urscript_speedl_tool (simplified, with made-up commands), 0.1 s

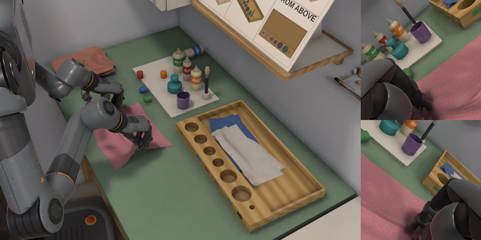R -141 941 891, 2 100 2, 85 -3 53, 0, tips 16 43 123, 24 49 125, 6 49 124, -13 47 121. L -231 942 1048, 2 100 3, -86 3 -52, 0, tips 17 -38 123, 24 -50 125, 6 -49 123, -13 -47 121. Camera 991, -1 69 72, 100 1 0

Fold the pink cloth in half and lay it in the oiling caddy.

right: speedl(in_tool([0.000, 0.001, -0.040, 0.00, 0.00, 0.00]), a=5)
right: rq_move(254)
right: set_thumb([0.000, 0.000, 0.000])
right: set_index([0.000, 0.000, 0.000])
right: set_middle([0.000, 0.000, 0.000])
right: set_ring([0.000, 0.000, 0.000])
left: speedl(in_tool([0.001, -0.002, -0.036, 0.00, 0.00, 0.00]), a=5)
left: rq_move(255)
left: set_thumb([0.000, 0.000, 0.000])
left: set_index([0.000, 0.000, 0.000])
left: set_middle([0.000, 0.000, 0.000])
left: set_ring([0.000, 0.000, 0.000])
